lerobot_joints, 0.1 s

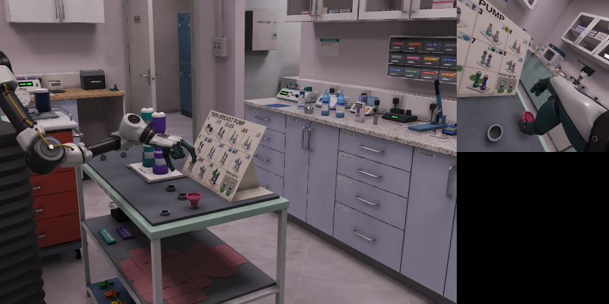R joints 3 38 92 -18 -66 74, 460 -577 156, 25 -33 -91, 43 -80 41, 71, tips 15 4 124, 24 90 125, 7 90 125, -10 40 66, -21 39 60. Torso joints 428. Base. Camera -643 -1686 613, 75 61 -26, 63 -77 0
{"j1.pos": 2.7, "j2.pos": 38.4, "j3.pos": 92.2, "j4.pos": -17.7, "j5.pos": -66.2, "j6.pos": 74.2, "grip.pos": 74, "thumb_x.pos": 15.0, "thumb_y.pos": 3.6, "thumb_z.pos": 124.3, "index_x.pos": 23.7, "index_y.pos": 89.7, "index_z.pos": 125.4, "middle_x.pos": 6.6, "middle_y.pos": 89.7, "middle_z.pos": 125.0, "ring_x.pos": -9.6, "ring_y.pos": 40.2, "ring_z.pos": 66.4, "little_x.pos": -20.8, "little_y.pos": 39.3, "little_z.pos": 59.7, "t1.pos": 427.5, "forward.pos": 0.0, "left.pos": 0.0, "turn_left.pos": 0.0}

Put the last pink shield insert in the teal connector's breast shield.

{"j1.pos": 6.9, "j2.pos": 40.4, "j3.pos": 85.5, "j4.pos": -8.3, "j5.pos": -67.5, "j6.pos": 69.0, "grip.pos": 74, "thumb_x.pos": 15.1, "thumb_y.pos": 3.7, "thumb_z.pos": 124.3, "index_x.pos": 23.5, "index_y.pos": 89.9, "index_z.pos": 125.1, "middle_x.pos": 6.5, "middle_y.pos": 89.9, "middle_z.pos": 125.0, "ring_x.pos": -9.7, "ring_y.pos": 40.3, "ring_z.pos": 66.7, "little_x.pos": -20.6, "little_y.pos": 39.3, "little_z.pos": 59.8, "t1.pos": 427.5, "forward.pos": -0.1, "left.pos": 0.0, "turn_left.pos": 0.0}
